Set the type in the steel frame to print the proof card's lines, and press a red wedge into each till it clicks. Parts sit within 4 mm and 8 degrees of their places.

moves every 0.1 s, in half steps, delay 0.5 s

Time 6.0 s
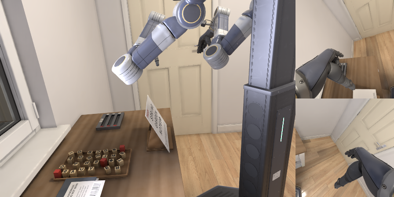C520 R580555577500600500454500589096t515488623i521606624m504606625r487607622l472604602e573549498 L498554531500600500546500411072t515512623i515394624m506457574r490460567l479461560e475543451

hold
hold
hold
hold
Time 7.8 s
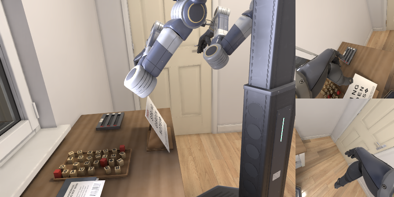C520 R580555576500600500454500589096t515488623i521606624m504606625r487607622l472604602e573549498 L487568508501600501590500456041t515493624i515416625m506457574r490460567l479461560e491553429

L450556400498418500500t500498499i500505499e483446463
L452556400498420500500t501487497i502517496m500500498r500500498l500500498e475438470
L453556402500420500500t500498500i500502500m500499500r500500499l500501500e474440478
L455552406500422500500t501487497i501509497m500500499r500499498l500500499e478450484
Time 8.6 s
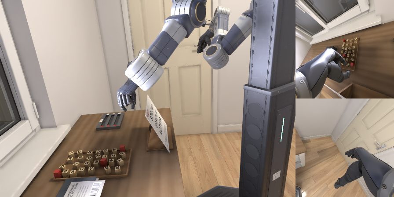C520 R580555577500600500454500589096t515488623i521606624m504606625r487607622l472604602e573549498 L466592468500600500576500564007t516471623i517441623m506457573r490460566l479461559e493537409

L499502492
hold
hold
hold
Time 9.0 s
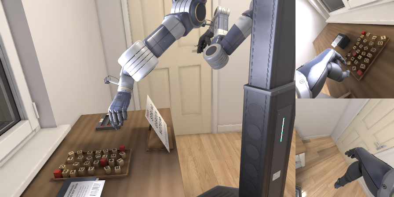C520 R580555576500600500454500589096t515488623i521606624m504606625r487607622l472604602e573549498 L457603450500600500536500593012t515472624i515434625m506456574r490460566l479461560e489528406

L502498500
hold
L504498502
hold
L504498500
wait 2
L486496501499512490500e474466506
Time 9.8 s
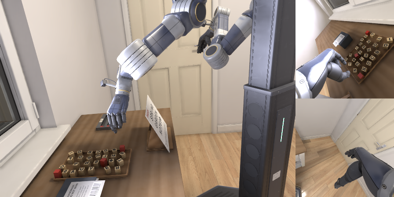C520 R580555577500600500454500589096t515488623i521606624m504606625r487607622l472604602e573549498 L456603449500600499533501594013t515473624i515434626m506456574r490460566l479461560e489527406

L470492503498526480500e452436519
L458492506498534476500e450428523
L454492506499538472500e464446521
L452492506501540468500e476466518
L452492504503544468500e481474516
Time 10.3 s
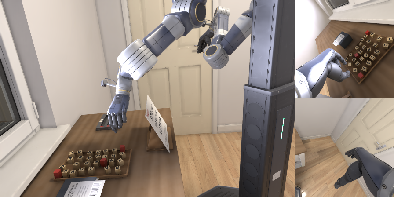C520 R580555577500600500454500589096t515488623i521606624m504606625r487607622l472604602e573549498 L457603449501600500534500594013t515473624i515434626m506456574r490460566l479461560e487525407

L452494502507550467500e487478511
L450496503511552467500e491486509
L456498500515554466500e494490505
L462500498521556468500
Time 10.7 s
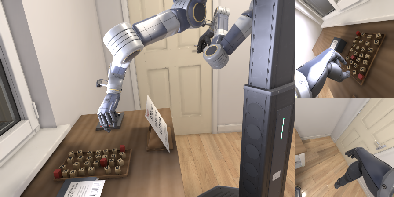C520 R580555577500600500454500589096t515488623i521606624m504606625r487607622l472604602e573549498 L449602450517598496554494584013t515473624i515434626m506456574r490460566l479461560e480514410

L467504495526560474500
L475508490530562477500
L485512485533562483500
L492514481537562489500e528528475
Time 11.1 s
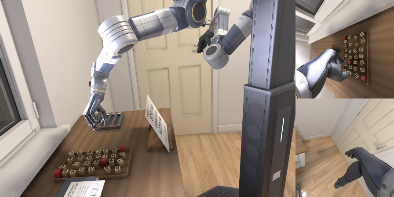C520 R580555577500600500454500589096t515488623i521606624m504606625r487607622l472604602e573549498 L438601451539591490576474559013t515473624i515434626m506456574r490460566l479461560e476510413

L500518478540566496500
L504520476540566502500
L510522475539566508500e530522477
L514524473539564512500e510480483
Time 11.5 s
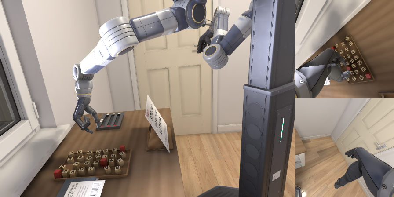C520 R580555577500600500454500589096t515488623i521606624m504606625r487607622l472604602e573549498 L430602450554583485584447509013t515473624i515434626m506456574r490460566l479461560e479513410

L511524471536564517500e497470492
L511526469532562521500e498486498
L511528471530562523500e498506504
L516528472526564524500e503524506
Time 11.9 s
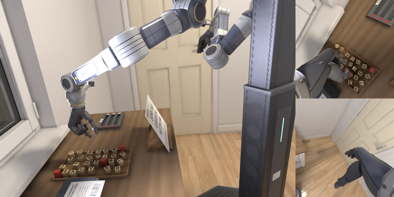C520 R580555576500600500454500589096t515488623i521606624m504606625r487607622l472604602e573549498 L430607445549586485574451454013t515473624i515434626m506456574r490460566l479461560e487520404

L514528475523560526500e505536508
L514528475519556526500e507542509
L512524479514550523500
L510522481510544521500
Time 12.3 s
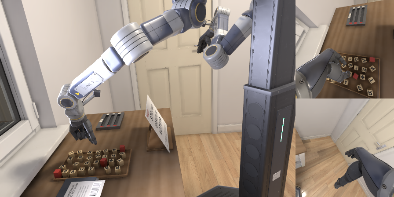C520 R580555577500600500454500589096t515488623i521606624m504606625r487607622l472604602e573549498 L431612440533594489551472419013t515473624i515434626m506456574r490460566l479461560e487516403

L509516487505530516500
hold
hold
hold
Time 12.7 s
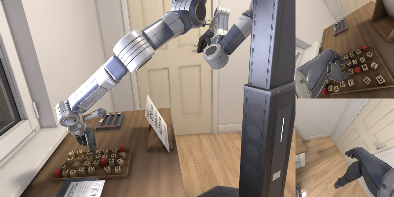C520 R580555577500600500454500589096t515488623i521606624m504606625r487607622l472604602e573549498 L432619435511599496513495401013t515473624i515434626m506456574r490460566l479461560e488522404

L500500502
L496502504
L497502506
L497504506
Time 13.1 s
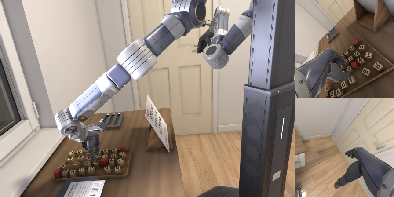C520 R580555577500600500454500589096t515488623i521606624m504606625r487607622l472604602e573549498 L433623432500600500492500400013t515473624i515434626m506456574r490460566l479461560e489527406

L500508504
L502508502500502500500
L502508498
L504510500
